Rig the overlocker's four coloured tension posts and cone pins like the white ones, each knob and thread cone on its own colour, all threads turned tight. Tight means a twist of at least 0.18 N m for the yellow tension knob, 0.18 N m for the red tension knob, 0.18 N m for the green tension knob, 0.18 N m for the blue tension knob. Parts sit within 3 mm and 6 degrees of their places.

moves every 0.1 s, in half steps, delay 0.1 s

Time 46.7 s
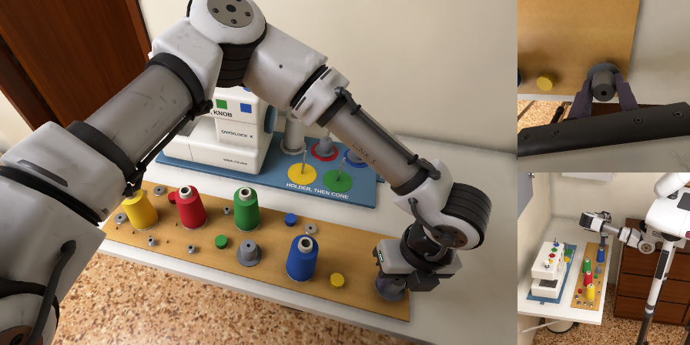C550 R557637298500600500600500499033e486541338

R483446590e442466520
R482450600e440470518
R479456607500502500500e441476516
R479460607e443488516
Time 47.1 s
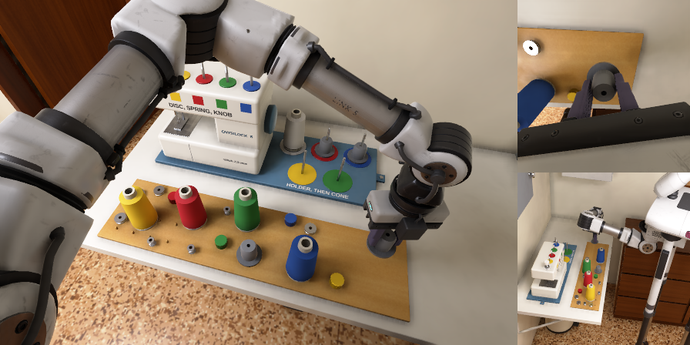C550 R554625318500600500600500499033e472534342

R479462611e447490514
R479466611e455494511
R479468611e463496508
R479470611e470496505
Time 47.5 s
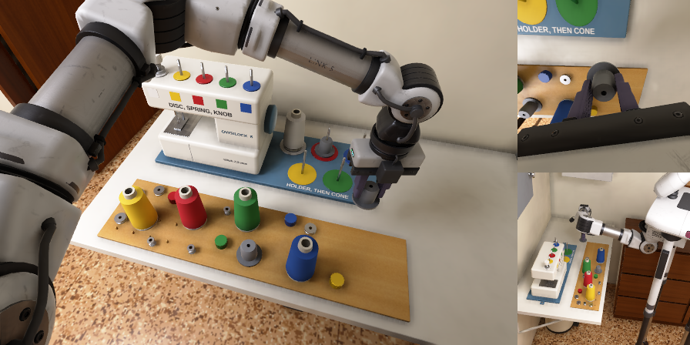C550 R550619338500600500600500499033e465533344

R481474609e476500505
R483478602e482504504
R486490580e490508503
R490502555e496510502
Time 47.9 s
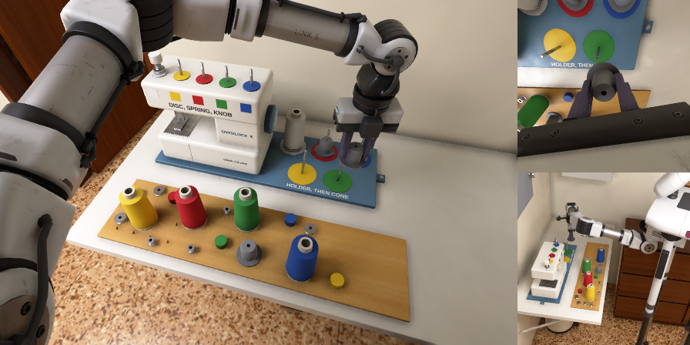C550 R546614359500600500600500499033e459533345

R495510527e500510502
R499512510e500504500
R500510500e500504500
hold
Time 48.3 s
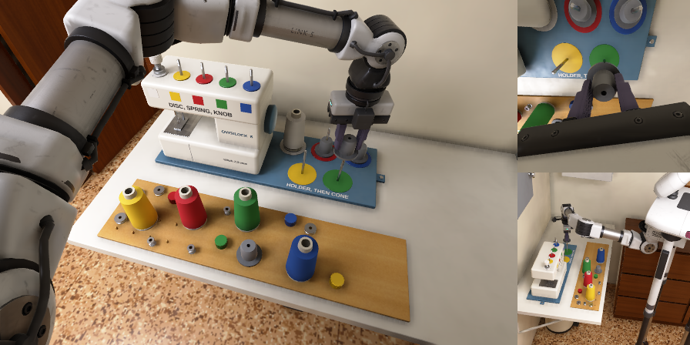C550 R545616365500600500600500499033e459535346

hold
hold
R502512498
R502522496
R500526496
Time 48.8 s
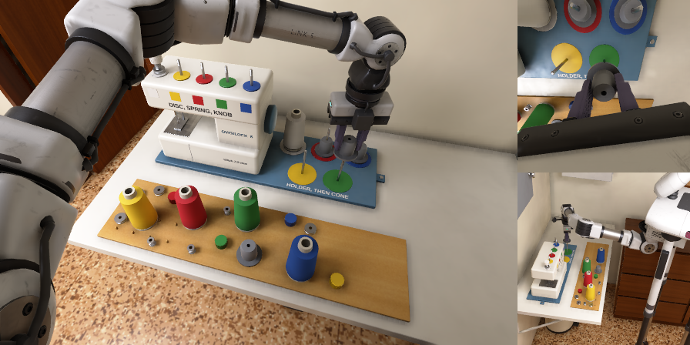C550 R545618364500600500600500499033e459537346

R500520500
R500516502
R500514500
hold
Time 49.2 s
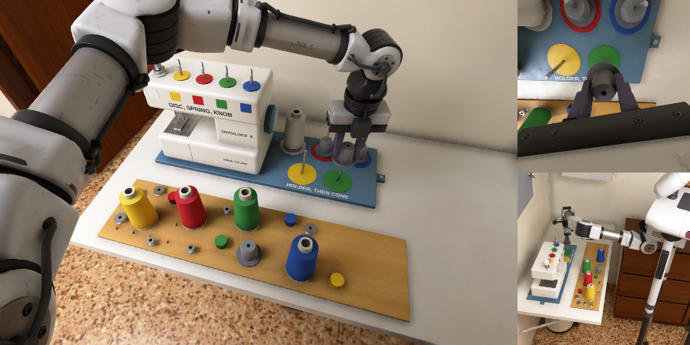C550 R545621364500600500600500499033e460538346

hold
R500500500
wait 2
R500518500
R500540500e504518502
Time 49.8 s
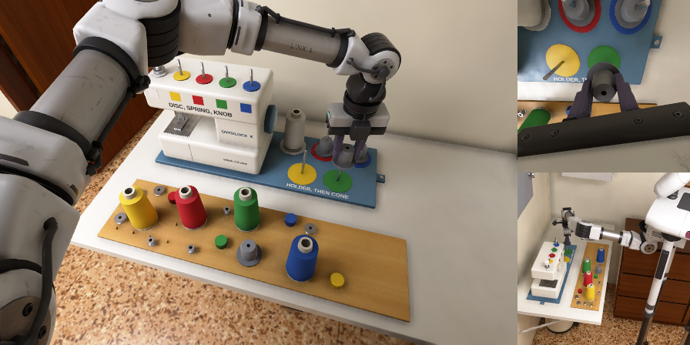C550 R545622364500600500600500499033e460539346

R500558502e508524501
R500562502
R500560500
R502552500
